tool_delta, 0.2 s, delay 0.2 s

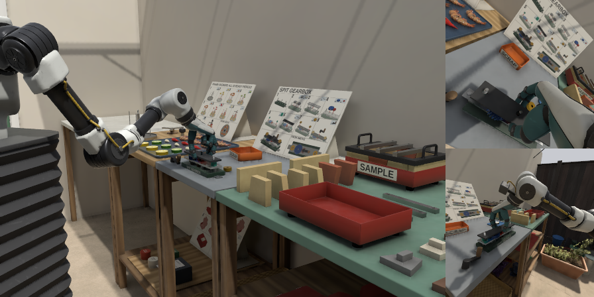R -78 326 1490, 0 100 0, 86 0 51, 39, tips 15 19 124, 24 73 125, 6 73 125, -9 41 57, -21 41 52. Base. Camera 386, 0 20 98, 100 1 0

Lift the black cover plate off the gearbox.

R487507465500500500485t501516497i499490498m500492498r499501499l500500499 B500500500
